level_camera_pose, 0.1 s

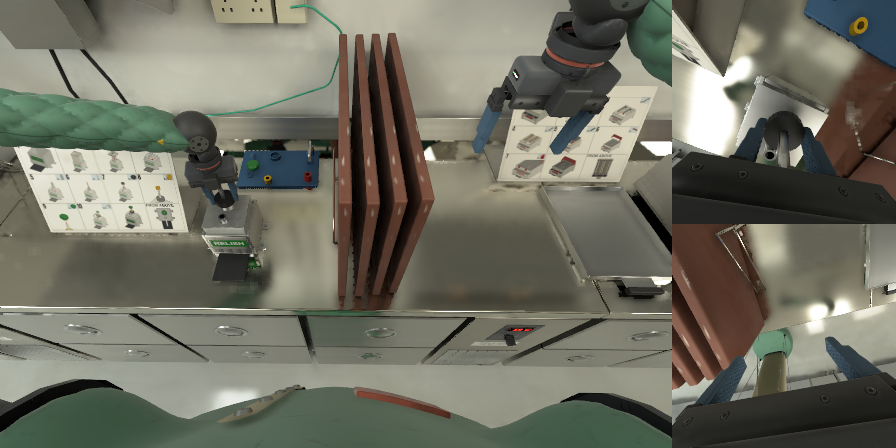R 279 306 366, 0 100 0, 100 0 -2, 110. L -297 614 521, 0 100 0, 98 0 21, 48. Base. Camera 1652, 0 82 58, 100 0 0
R570576342500600500600500498110 L426654380500600500598500521048 B500500500

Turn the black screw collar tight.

R570577341 L426654380500600500597500523042
